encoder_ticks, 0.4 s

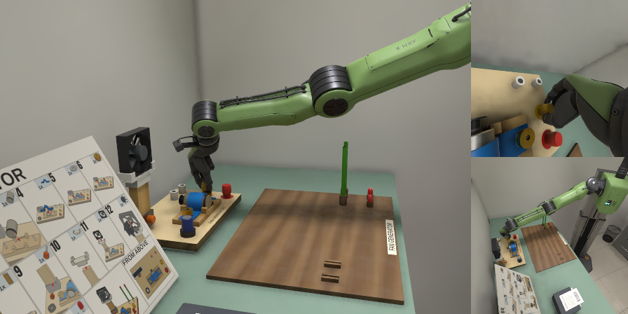R joints 39 52 28 -77 64, 352 -738 53, -22 7 -97, -27 -96 -1, 17, tips 15 32 124, 23 66 125, 6 62 125, -10 43 56. Torso joints 755. Base. Camera 998 148 428, -62 -74 -27, -76 65 -3
2489,2644,2370,1168,2772,17,15,32,124,23,66,125,6,62,125,-10,43,56,755,0,0,2048

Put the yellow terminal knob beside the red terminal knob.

2490,2644,2367,1173,2770,24,15,28,124,23,70,125,7,66,125,-10,42,56,755,0,0,2048
